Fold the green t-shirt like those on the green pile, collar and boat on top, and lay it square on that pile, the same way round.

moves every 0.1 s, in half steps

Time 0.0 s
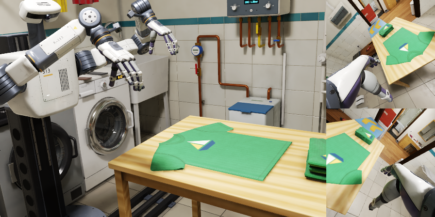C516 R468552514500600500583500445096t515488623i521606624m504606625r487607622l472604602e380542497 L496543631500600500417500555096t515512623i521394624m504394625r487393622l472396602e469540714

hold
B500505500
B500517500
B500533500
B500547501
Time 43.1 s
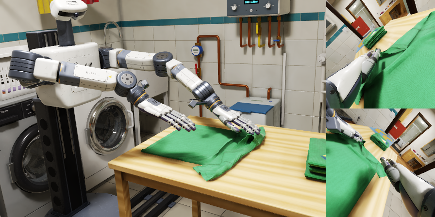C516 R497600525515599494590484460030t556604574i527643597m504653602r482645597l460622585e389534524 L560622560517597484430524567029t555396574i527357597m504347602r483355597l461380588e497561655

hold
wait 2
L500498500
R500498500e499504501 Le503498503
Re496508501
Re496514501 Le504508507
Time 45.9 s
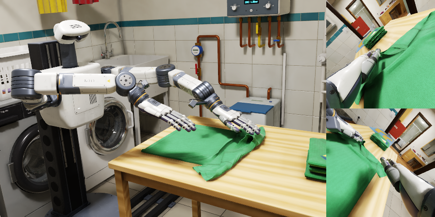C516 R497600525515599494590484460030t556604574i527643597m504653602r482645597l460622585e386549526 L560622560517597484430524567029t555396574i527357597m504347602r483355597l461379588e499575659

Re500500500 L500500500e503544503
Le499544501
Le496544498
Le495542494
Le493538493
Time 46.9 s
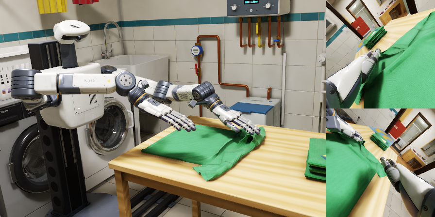C516 R497600525515599494590484460030t556604574i527643597m504653602r482645597l460622585e386549526 L560622560517597484430524567029t555396574i527357597m504347602r483355597l461380589e496595656

L503502497
L503502494499500499500
L509502489
L512504484499500499500
L512508478497500497500
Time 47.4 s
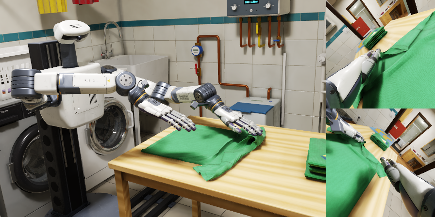C516 R497600525515599494590484460030t556604574i527643597m504653602r482645597l460622585e386549526 L562623558518597483430525567029t555396574i527357597m504347602r483355597l460379588e494596652

L512512475
L512514475496500496500
L512514475496500496500
L508520476496500496500
L507520475496500496500
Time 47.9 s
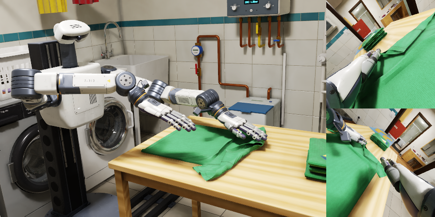C516 R497600525515599494590484460030t556604574i527643597m504653602r482645597l460622585e386549526 L565627551521596480431529566029t555396574i527357597m504347602r483355597l460379588e489592644

L507520478496500496500
L502518482496500496500e462464453
L499514490e473472468
L499510496
L500504497499500499500
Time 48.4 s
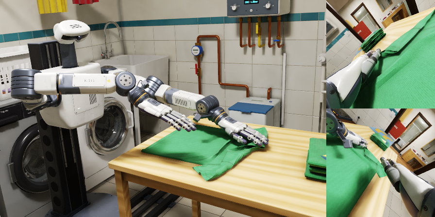C516 R497600525515599494590484460030t556604574i527643597m504653602r482645597l460622585e386549526 L565630548523595477432532565029t555396574i527357597m504347602r483355597l460379588e482585635

Ll500501501
Ll500498497
hold
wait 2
R503504503
R507508507499498501500
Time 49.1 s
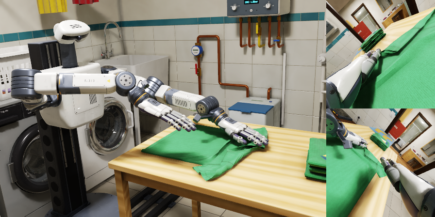C516 R497600525515599494590484460030t556604574i527643597m504653602r482645597l460622585e386549526 L565630548523594477432533565029t555396574i527357597m504347602r483355597l461379588e482586635

R514514512500496503500 L503498503e505508506
R519518515500494503500 L505500506e512516513
R523524519501494501500 L507500507500498500500e511514512
R526526522501494501500 L505500506
R525530521501494501500 L505498509
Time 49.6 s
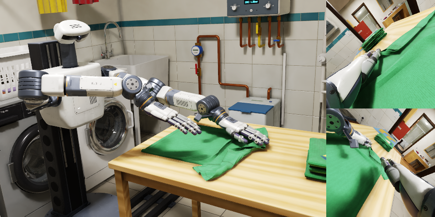C516 R502605529513599495592486464030t556604574i527643597m504653602r482645597l460622585e391551527 L566630549524594477431533565029t555396574i527357597m504347602r483355597l461379588e484588637

R526530520500494503500 L508500512
R526532520501492504500 L509500513501498499500
R526530520501492504500 L506500513e519508521
R525532515501494501500 L506502513e519508523
R526532517501494501500 L506502513
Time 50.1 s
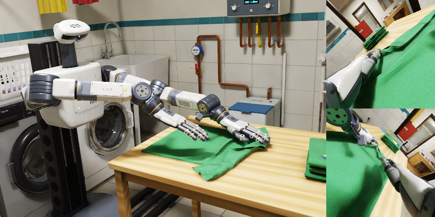C516 R508612533510599496595489470030t556604574i527643597m504653602r482645597l460622585e399555530 L568630552525594478431533564029t555396574i527357597m504347602r483355597l461379588e488591642

R525534515500494503500 L508500515499498501500
R523532514500494503500 L509500516
R523534514500494503500 L511500517
R525534512501494504500e530516516 L512500519500498500500
R525536510 L513502520l500501501
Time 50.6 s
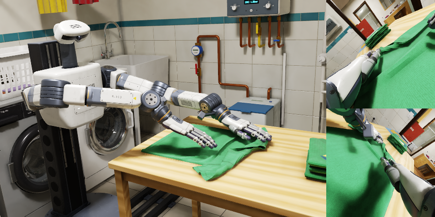C516 R515621538507600498597492475030t556604574i527643597m504653602r482645597l460622585e406560533 L570630556524594478430533563029t555396574i527357597m504347602r483355597l461379588e491594647

R527534505501496501500 L512502522l499498497
R528528498 L513500520
R534516490 L512498516
R536508483 L508498512
R536504480 L504500507
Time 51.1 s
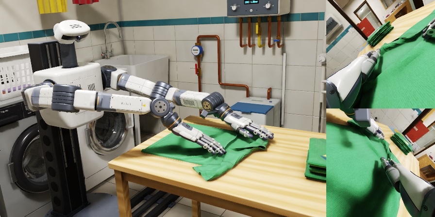C516 R522627537507600499597493477030t556604574i527643597m504653602r482645597l460622585e414566537 L573630561525594478429533563029t555396574i527357597m504347602r483355597l460379588e493595651

R531500480497500497500
R526498484497500494500
R519496488
R512498492499500496500
R506500495
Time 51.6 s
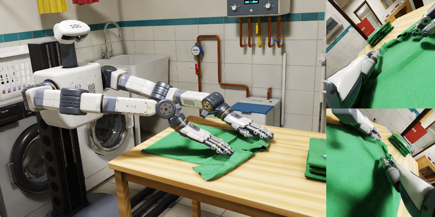C516 R528627533509600497597490477030t556604574i527643597m504653602r482645597l460622585e418570540 L574630561524594478429533563029t555396574i527357597m504347602r483355597l460379588e493595651

hold
hold
hold
R504498499
R509498495500502497500
R515500492 Ll500501501
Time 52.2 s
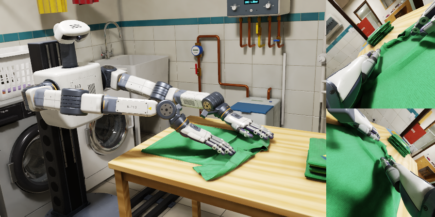C516 R529627532511599497597489477030t556604574i527643597m504653602r482645597l460622585e419570540 L574630561525594478429533563029t555396574i527357597m504347602r483355597l460379588e493595651

R519502491499504496500 Ll500498497
R523500487499504493500
R526498484498504491500
R528496483498504491500
R528496483498506491500
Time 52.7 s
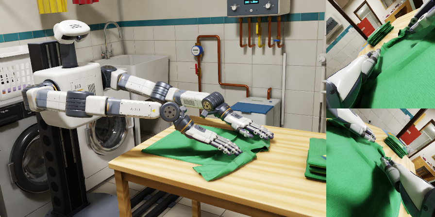C516 R535627529516599496595484474030t556604574i527643597m504653602r482645597l460622585e423574544 L573630561525594478429533563029t555396574i527357597m504347602r483355597l461379588e493595651

R526498481498508489500e516508518
R525502483498508489500e516510518
R525506483496508490500e520512522
R526512484496510490500
R525514483496510490500
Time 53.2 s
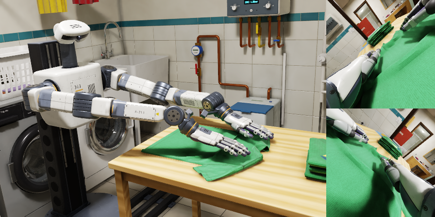C516 R542627524524597492591475468030t556604574i527643597m504653602r482645597l460622585e427577549 L574630561525594478429533563029t555396574i527357597m504347602r483355597l461379588e493595651

R521514481496508490500
R518512481496506493500
R514510482496504493500
R509510489
R503506492497502497500
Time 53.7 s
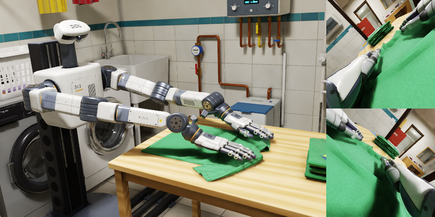C516 R546630520530595488588468464030t556604574i527643597m504653602r482645597l460622585e431582555 L574630561524594478429533563029t555396574i527357597m504347602r483355597l461379588e493595651

hold
hold
R501500499
hold
Ll500501501
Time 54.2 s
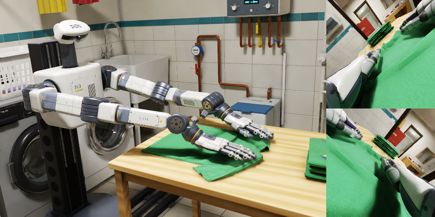C516 R547631519530595487587467464030t556604574i527643597m504653602r482645597l460622585e432583556 L573630561525594478429533563029t555396574i527357597m504347602r483355597l461379588e493595651

Ll499498497
R496500496500502500500 L501500504
R491500490500504500500 L504500507501498501500
R481500479500506500500 L508502517501496501500
R474500472501508501500 L510502523501494501500
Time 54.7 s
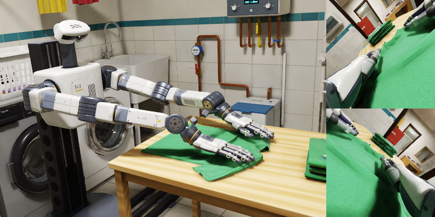C516 R545631517530595486586467462030t556604574i527643597m504653602r482645597l460622585e430582553 L574630562524595479428532562029t555396574i527357597m504347602r483355597l460379588e494596652

R463500463501512501500 L514502536501492501500
R458500460501514501500 L515502543501492501500
R451500455501514501500e464466457 L516500550501492501500
R450498457503512503500 L515500552501492501500
R447498459503510503500 L513498556501490501500l500498497
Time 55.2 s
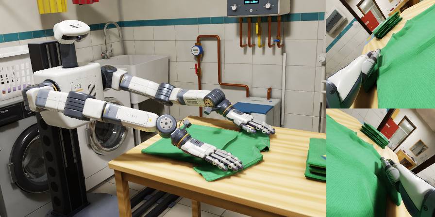C516 R533631506526595485582470451030t556604574i527643597m504653602r482645597l460622585e422575543 L578631575525595482423530557029t555396574i527357597m504347602r483355597l460379588e498600662

R444498462503510503500 L511496560501488501500
R448486467503508503500 L509484557503492503500
R455470471503506506500 L506470551503496506500
R466452480503502506500 L504454540503498506500e517476533
R472442485503500506500 L503442533503500506500
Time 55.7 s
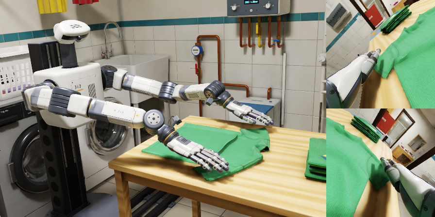C516 R522625499523596485580473446030t556604574i527643597m504653602r482645597l460622585e412568534 L580625587523596485420527553029t555396574i527357597m504347602r483355597l461379588e502600673

R478438493504500504500 L498436524504500504500
R480436499504500504500e480462493 L494434517504502504500
R483436505503498506500e483464496 L490436512504502504500
R483434508503496506500e482464498 L487436512504504507500
R482436513504494507500e483468499 L483436511504504507500
